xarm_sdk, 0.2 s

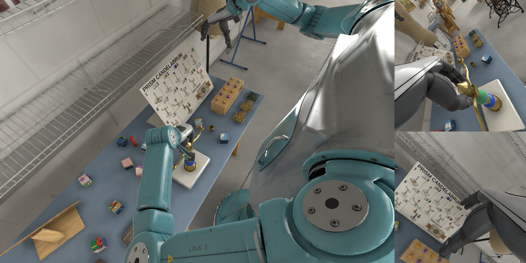R 479 -316 417, 0 0 -100, 100 0 0, 96, tips 15 -12 123, 21 106 124, 4 106 125. L 392 57 230, 0 0 -100, -21 98 0, 35, tips 15 -21 124, 24 -72 125, 6 -72 125. Base. Camera 145 347 875, 31 -46 -83, -85 -52 -3
right.set_servo_cartesian([479.0, -316.0, 416.6, 179.9, 0.0, 90.1])
right.set_gripper_position(850)
right.move_thumb(15.0, -12.0, 123.1)
right.move_index(21.2, 105.6, 124.3)
right.move_middle(4.0, 106.3, 125.3)
left.set_servo_cartesian([391.9, 57.2, 229.8, -179.9, 0.0, -167.7])
left.set_gripper_position(314)
left.move_thumb(15.3, -21.4, 124.2)
left.move_index(24.1, -71.6, 125.3)
left.move_middle(6.3, -72.0, 125.3)
base.move(0.0, 0.0, 0.0)

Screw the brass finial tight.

right.set_servo_cartesian([478.9, -315.8, 416.8, 179.8, 0.0, 90.1])
left.set_servo_cartesian([388.9, 54.6, 228.8, -179.9, 0.1, -167.9])
left.set_gripper_position(235)
left.move_thumb(15.3, -26.4, 124.2)
left.move_index(24.1, -66.6, 125.3)
left.move_middle(6.3, -67.0, 125.3)
